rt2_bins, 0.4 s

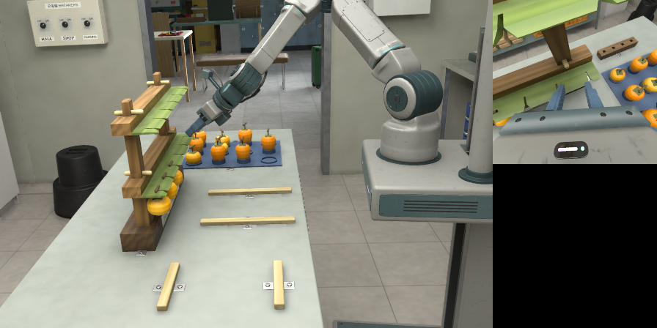R 652 -40 174, 73 -14 -67, -22 -98 -3, 39. Base. Camera 280 1264 581, 16 -92 -36, -99 -15 -5

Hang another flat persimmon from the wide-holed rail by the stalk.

0 119 56 113 147 131 121 159 128 128 128
